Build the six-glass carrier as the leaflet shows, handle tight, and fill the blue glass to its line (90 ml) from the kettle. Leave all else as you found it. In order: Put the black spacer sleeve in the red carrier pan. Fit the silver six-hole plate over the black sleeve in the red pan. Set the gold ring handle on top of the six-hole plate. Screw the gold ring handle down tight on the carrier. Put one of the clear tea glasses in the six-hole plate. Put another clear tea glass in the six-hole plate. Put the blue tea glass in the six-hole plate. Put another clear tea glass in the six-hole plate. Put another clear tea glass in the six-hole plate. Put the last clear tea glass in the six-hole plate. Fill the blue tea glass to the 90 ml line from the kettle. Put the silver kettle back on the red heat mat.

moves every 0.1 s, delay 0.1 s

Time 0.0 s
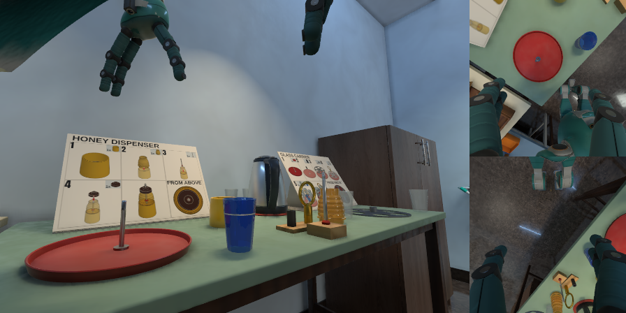C493 R535465290500600501406500534126t500425646i512574647m488574647e600428261 L458457335500600500594500467126t500575645i512426647m488426647e400434303 E520493

hold
R500498500 L500498500
R500493499e500504508 L500493499e500493498
R499487499e499503512 L500486499e500486497
R500481500e498498511 L500481500e500481497
R500476500e496493509 L500477500501500500500e501479498
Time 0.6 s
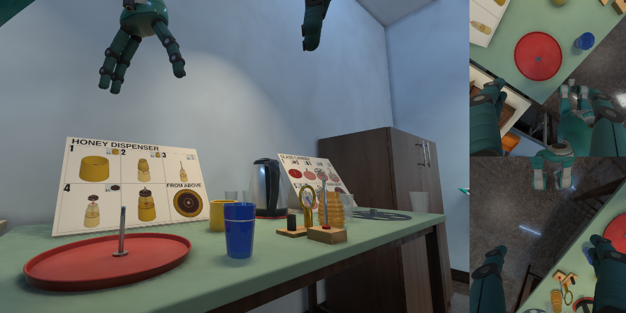C493 R535464289500600501406500534126t500425646i512574647m488574647e600433264 L457456334500600500594500467126t500575645i512426647m488426647e400435303 E520493

R500474499501500500500e495489507 L500474499e502478498
R500476499e496487504 L499475499e502478498
R500478500e496485503 L500477500e501478497
R500479500e496484502 L500479500e501478498
R500479500e497483501 L500479500e500478498
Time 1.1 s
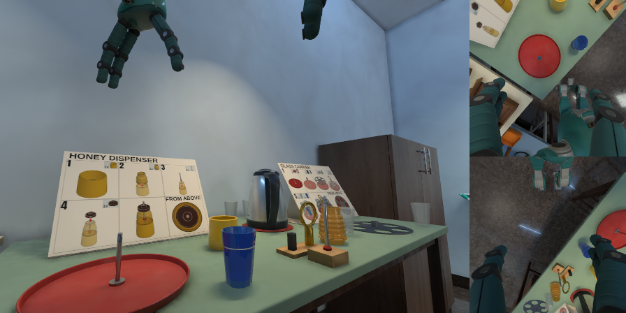C493 R534462288500600502406499534126t500425646i512574647m488574647e598438266 L457454333500600501594500467126t500575645i512426647m488426647e401434300 E520493

R500477500e496482501 L500477500e501478498
R500477500e496482500 L500477500e501478497
R500479500e496483499 L500479499e500480497
R500481500500500499500e497483499 L500480499e500481498
R499479499e497481498 L500478500e500479498
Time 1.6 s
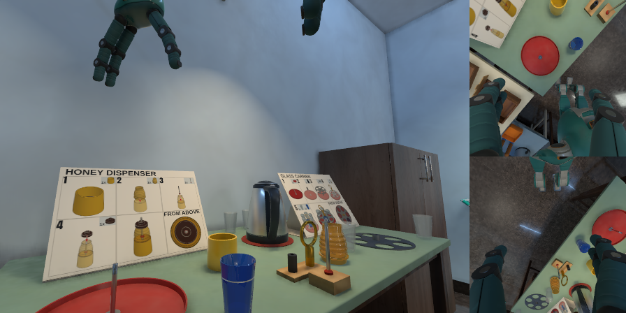C493 R534462287500600502406500534126t500425646i512574647m488574647e595441264 L456454331500600501595500467126t500575645i512426647m488426647e401434298 E520493

R499478499e498479496 L500478500e500478498
R500479500e498479494 L500480500e500479498
R501483501e500481493 L500484501e500480497
R501490502e501485493 L501490502e499483497
R501497503499500501500e501494497 L501497503499500500500e500491499
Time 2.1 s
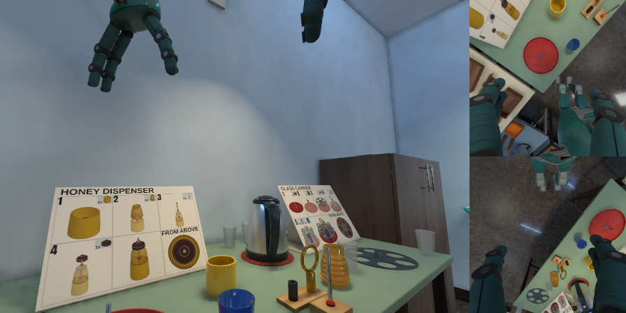C493 R533466285501600502406500534126t500425646i512574647m488574647e593444260 L456458330500600501595500467126t500575645i512426647m488426647e401437295 E520493

R500501502 L501501502e501498501
L500503501
hold
L499497499
hold
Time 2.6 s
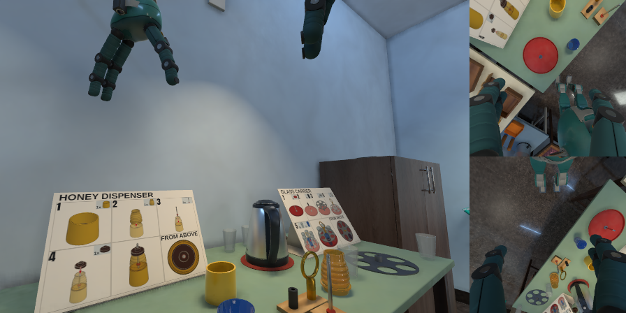C493 R533469285500600501406500534126t500425646i512574647m488574647e594446259 L456461330500600500595500467126t500575645i512426647m488426647e401438295 E520493

E500535
hold
hold
R500499500
hold
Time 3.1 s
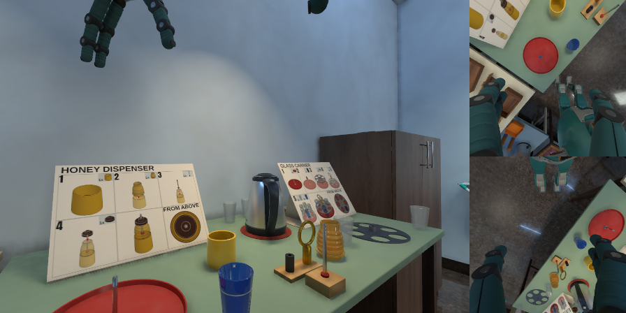C500 R533466284500600501406500534126t500425646i512574647m488574647e594443258 L456458329500600500595500467126t500575645i512426647m488426647e401435293 E520500

hold
E500509
E500530
E500556
E500569
E500560
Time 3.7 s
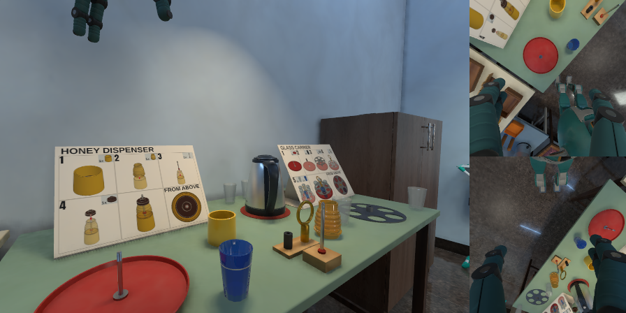C506 R533463284500600501406500534126t500425646i512574647m488574647e594440257 L456455328500600500595500467126t500575645i512426647m488426647e401432293 E520506

hold
hold
hold
hold
hold
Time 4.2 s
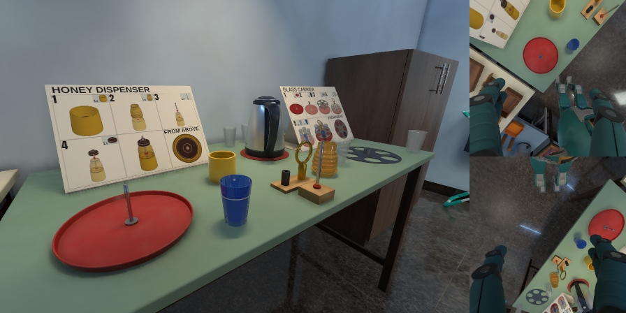C518 R533458283500600501406500533126t500425646i512574647m488574647e594435257 L456450328500600500595500468126t500575645i512426647m488426647e401427292 E520518

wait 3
R500501501
R499502504501500502500
R498503507503501503500
R498504511505501504500e505501497
R498505514507501505500e508502495
R498505517508502506500e509506496
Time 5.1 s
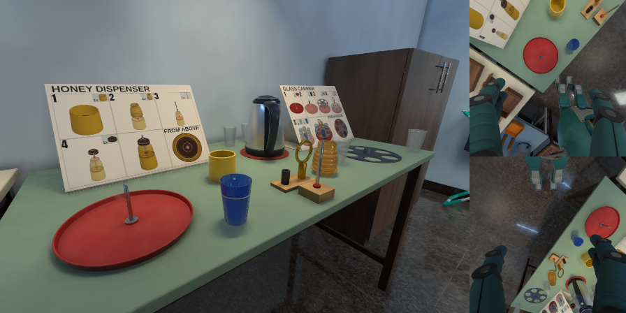C518 R532459286496600505406494534126t500425646i512574647m488574647e595435257 L456450328500600500595500468126t500575645i512426647m488426647e401426292 E520518

R498505520510501508500e510508496
R498505524512501508500e513507493
R499505527513501508500e513508493
R499503529515500509500e514509492
R501501531517500509500e515508490
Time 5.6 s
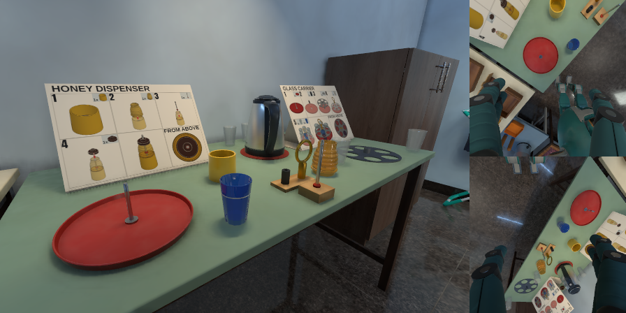C518 R531462299483596524409475533126t500425646i512574647m488574647e600439254 L456450328500600500595500468126t500575645i512426647m488426647e401427292 E520518

R503500533518499508500e516511490
R505497534521498508500e516512489
R507493534523498507500e517510486
R508491531524497506500e517510485
R509489529525495504500e517512485
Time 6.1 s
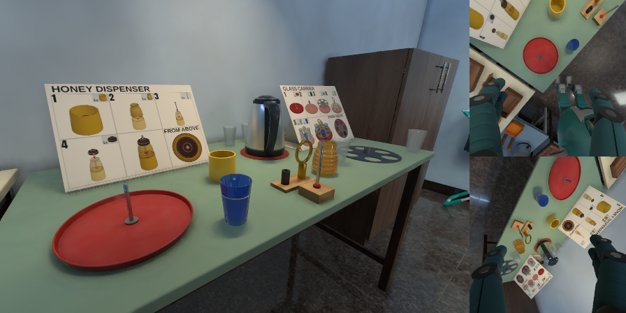C518 R532460317468577555414452517126t500425646i512574647m488574647e609444248 L456450328500600501595500468126t500575645i512426647m488426647e400426292 E520518

R509486525527494503500e517511483
R510484520528493501500e517511481
R509482514529491499500e517512480
R507481507530490498500e516511479
R506483500529489496500e516512478
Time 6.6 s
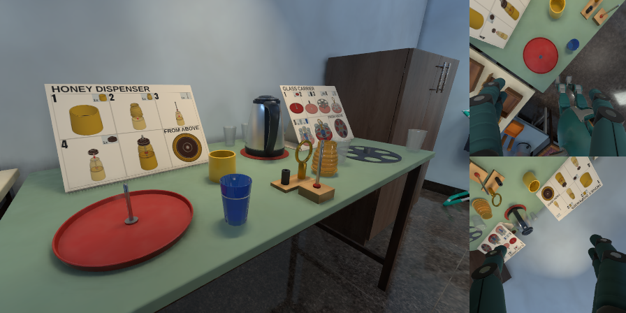C518 R537451330457541581416450480126t500425646i512574647m488574647e618450239 L456450328500600501595500468126t500575645i512426647m488426647e400426292 E520518

R508482494530489493500e515510476
R510482492533489489500e513507476
R509482491535489484500e510506480
R505481489537489479500e506502485
R502483486537489474500e505502487
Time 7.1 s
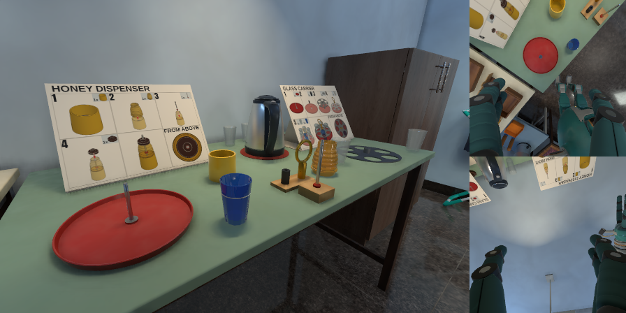C518 R541440328442500582419489442126t500425646i512574647m488574647e625454227 L456450328500600500595500468126t500575645i512426647m488426647e401426292 E520518

R505489483538491469500e505501485
R513493480541494465500e507502480
R518500477541495460500
R521511478539496458500
R521516479537495457500
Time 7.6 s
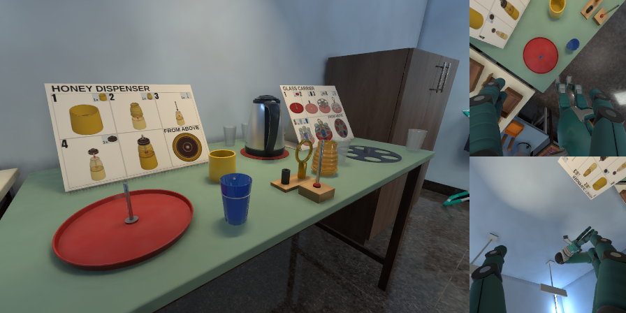C518 R546436318425487565449574456126t500425646i512574647m488574647e629454217 L456450328500600500595500468126t500575645i512426647m488426647e401427292 E520518

R522526480532495457500
R526532481528494457500
R530536482524493458500
R534539483520492459500e502499480
R537540483516492459500e501499481
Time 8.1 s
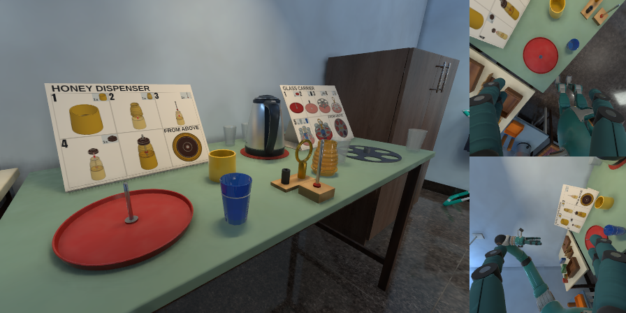C518 R559451307419517556527596510126t500425646i512574647m488574647e631452204 L456450328500600500595500468126t500575645i512426647m488426647e401426292 E520518

R541539484512492461500
R543536484509491463500
R544532483506491466500
R544529482503492468500
R543525481501493471500
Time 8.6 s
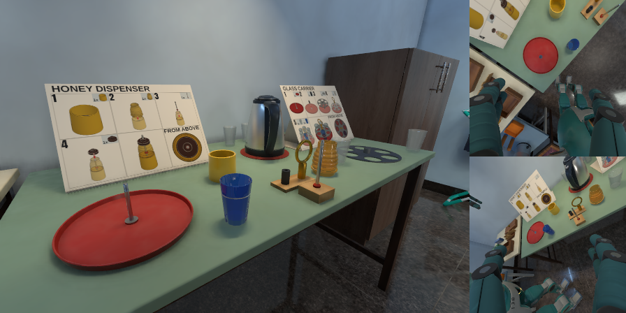C518 R582472298437557552577551538126t500425646i512574647m488574647e631450194 L456450328500600500595500468126t500575645i512426647m488426647e401426292 E520518

R541521482499493474500
R538517483498494478500
R534513484497495481500
R529510485497496484500
R524507488497497487500
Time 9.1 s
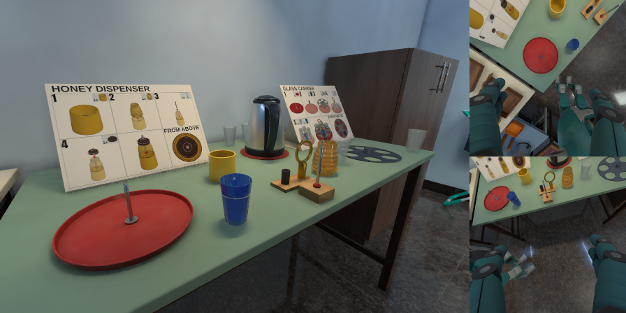C518 R605484288463581545587513548126t500425646i512574647m488574647e629448188 L456450328500600500595500468126t500575645i512426647m488426647e401426292 E520518

R518505490497497490500
R512503493498498493500
R507502496499499496500
hold
R501500500
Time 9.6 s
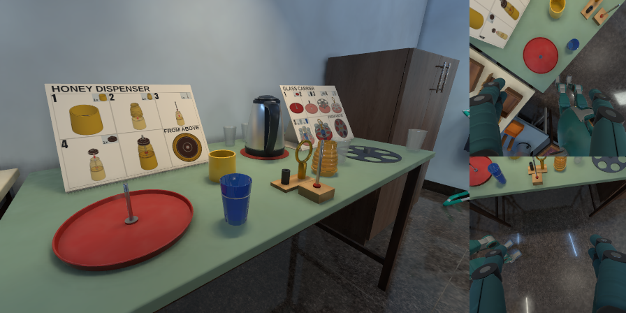C518 R614487283475588541586500552126t500425646i512574647m488574647e629447186 L456450328500600500595500468126t500575645i512426647m488426647e401426292 E520518

hold
hold
hold
B501498502
B503496505
B504493509
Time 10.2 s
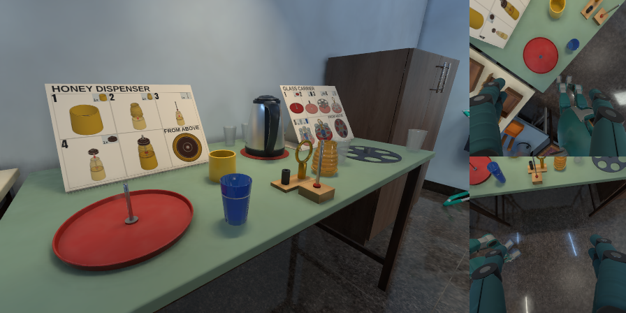C518 R615486283476588540586500552126t500425646i512574647m488574647e630447186 L456450328500600501595500468126t500575645i512426647m488426647e401426292 E520518

B506490513
B508486516
L501500500 B510484519
B512481523
B514479527
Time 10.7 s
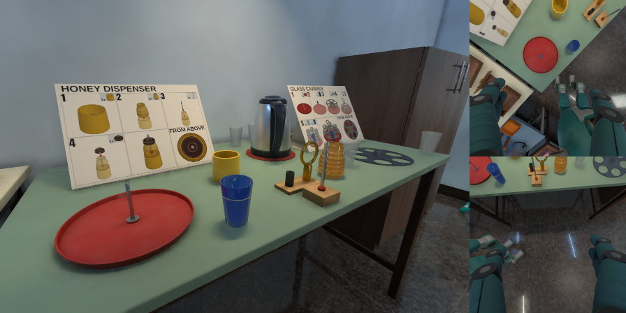C518 R615487283476588540586500552126t500425646i512574647m488574647e630447187 L456450328500600501595500468126t500575645i512426647m488426647e401426291 E520518

B515476529
B516474532
B518472535
B519470537
B520469539
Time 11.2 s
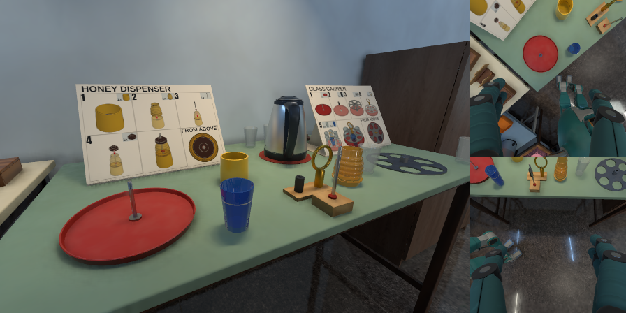C518 R615487283476588540586500552126t500425646i512574647m488574647e629447186 L456450328500600501595500468126t500575645i512426647m488426647e401427292 E520518

B522467541
B523465544
B523464545
B524464546
B525463547
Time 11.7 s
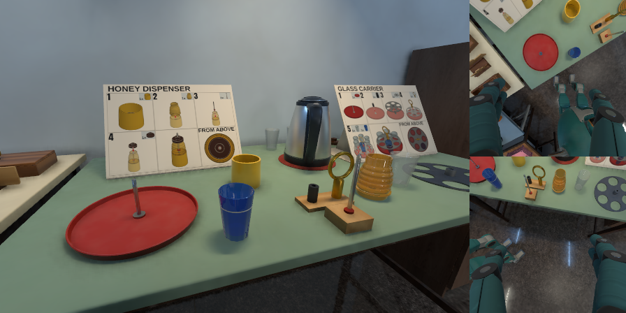C518 R615487283476588540586500552126t500425646i512574647m488574647e629447186 L456450328500600501595500468126t500575645i512426647m488426647e401426292 E520518

B525462548
B525462548
B525462547
B525462547
B525462547
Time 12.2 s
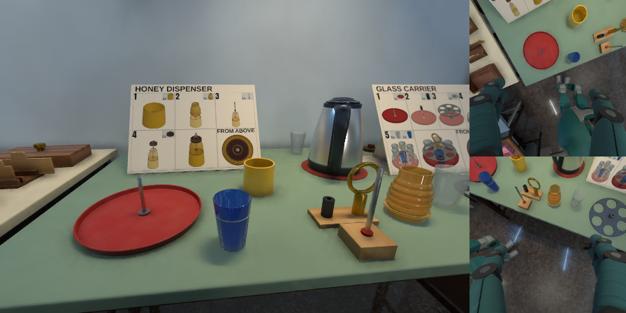C518 R615487283476588540586500552126t500425646i512574647m488574647e629447186 L456450328500600501595500468126t500575645i512426647m488426647e400427292 E520518

B524463547
B524464546
B523465544
B522466542
B521467540
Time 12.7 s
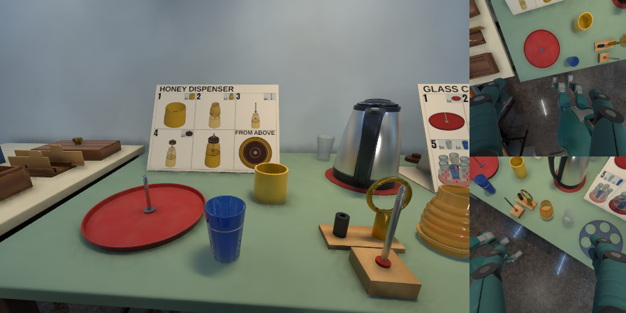C518 R615487283476588540586500552126t500425646i512574647m488574647e629447186 L456450328500600501595500468126t500575645i512426647m488426647e401427292 E520518

B520469539
B518471536
B517473533
B516475531
B514478528
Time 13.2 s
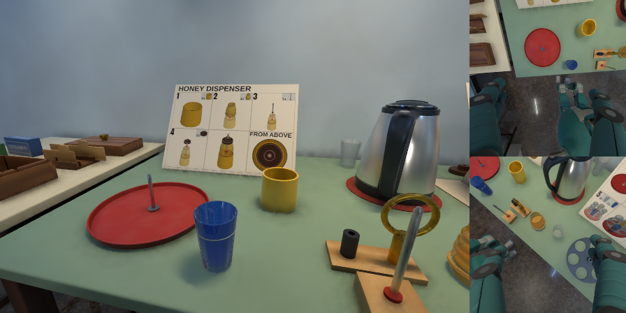C518 R615487283476588540586500552126t500425646i512574647m488574647e631447188 L456450328500600501595500468126t500575645i512426647m488426647e401427291 E520518

B512480525
B511483521
B509486518
B507489514
B505491511
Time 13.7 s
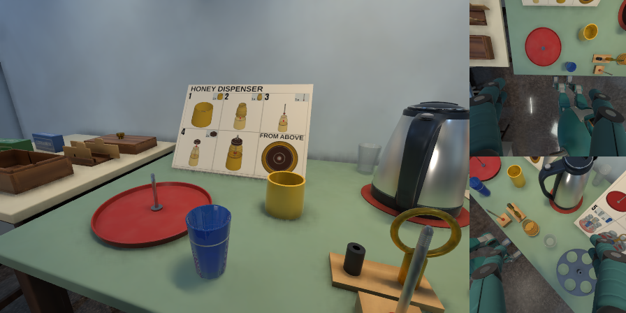C518 R615487283476588540586500552126t500425646i512574647m488574647e629447186 L456450328500600501595500468126t500575645i512426647m488426647e400426292 E520518

B504494507
hold
hold
hold
hold
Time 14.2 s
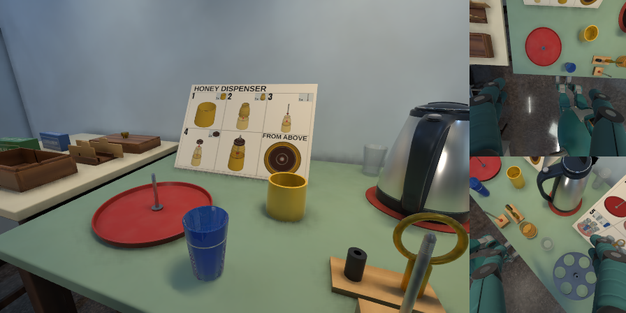C518 R615487283476588540586500552126t500425646i512574647m488574647e629447186 L456450328500600500595500468126t500575645i512426647m488426647e400426292 E520518

hold
hold
hold
hold
R511513496498499498500t500506500i500494500m500494500 L512510504501503502500t500494500i500506500m500506500e507496502
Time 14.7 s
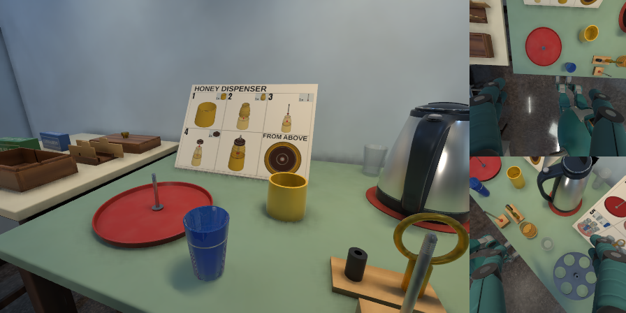C518 R615487283476588540586500552126t500425646i512574647m488574647e629447186 L456450328500600500595500468126t500575645i512426647m488426647e401426292 E520518

R522528493495498497500t500512500i500488500m500488500 L525521509503505503500t500488500i500512500m500512500e515495506
R530537491494497496500t500511500i500489500m500489500 L535528512504507504500t500488500i500512500m500512500e522498512
R532539490494497496500t500510499i500490499m500489499 L538532513504508505500t500490500i500511500m500511500e527502516
R532538490494497495500t500507500i500489500m500489500 L539534512504509504500t500493500i500511500m500511500
R531540490493497495500t500506500i500489500m500489500 L538537510503509504500t500495500i500511500m500511500
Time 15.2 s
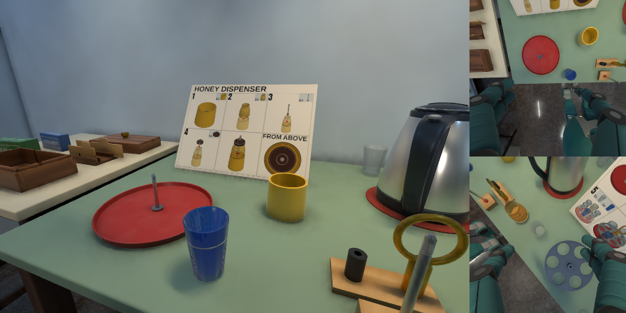C518 R628503278480593531583500555103t500439646i512559647m488559647e629449186 L471463333493600506590509457103t500561646i512441647m488441647e410425297 E520518

R532539490493497495500t500505500i500488500m500488500 L538536506503510503500t500495500i500511500m500511500
R532540490493497495500t500506500i500489500m500489500 L538538504502510502500t500494500i500511500m500511500
R532540489494497495500t500507500i500489500m500489500 L537538501502510501500t500492500i500511500m500511500
R531540490494497495500t500508500i500488500m500488500 L536539498502511501500t500492500i500511500m500511500e526510510
R531540490494497495500t500509500i500488500m500488500 L535539495501511500500t500491500i500512500m500512500
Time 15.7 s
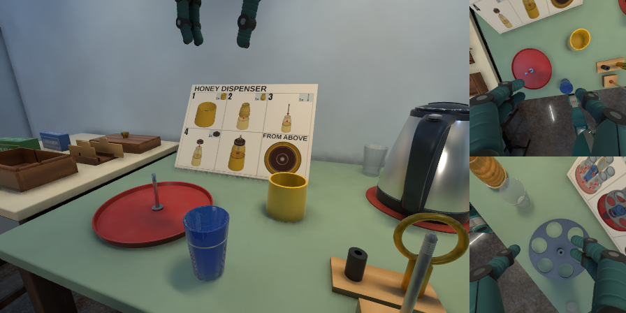C518 R646525273487597518580500560077t500448646i512543647m488542647e632455191 L492484336490599512580515441077t500552646i512457647m488457647e426431305 E520518

R531539490493497495500t500509500i500494500m500495500 L534539493501511499500t500491500i500512500m500512500
R529535491494497495500t500509500i500495500m500495500 L534539489500511499500t500491500i500505500m500505500
R524530492495498495500t500509500i500496500m500496500 L533539486499511498500t500491500i500505500m500505500
R514517495497499497500t500503500i500499500m500499500 L532538484499511498500t500489500
Rt500507499i500493499m500493499 L531537482499511498500t500498499i500504499m500504499
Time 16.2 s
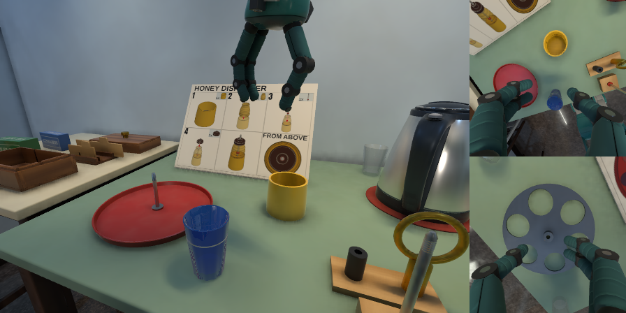C518 R661544268494600506576501565053t500462646i512532647m488532647e633466199 L512507330494599513564514425050t500537646i512470647m488470647e443441311 E520518

R500500500t500503500i500499500m500499500 L531537479499511497500t500489498i500511498m500511498
R500500500t500505500 L530537476498511496500t500497499i500502499m500502499
Rt500506499i500497499m500497499 L529535474497511496500t500489498i500506499m500506499
Rt500503500i500501500m500501500 L528533472496510496500t500500501i500495501m500495501
Rt500501500 L527533470496510495500
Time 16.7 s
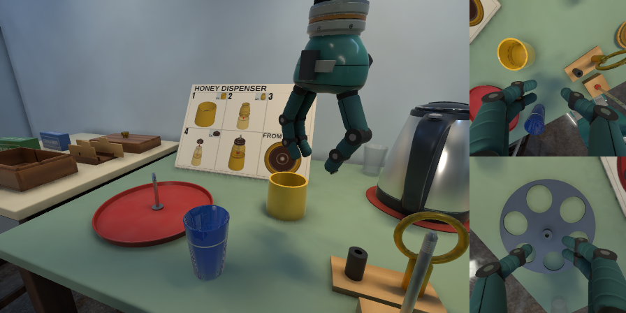C518 R661544268494600506576500565044t500468645i512529646m488529646e633466199 L528525319501599510549508413034t500528644i512476646m488476646e453450313 E520518

L526532469497510495500t500503501
L523528472497509496500
L519522478497507496500
L510513488498504498500
L503504496500502499500
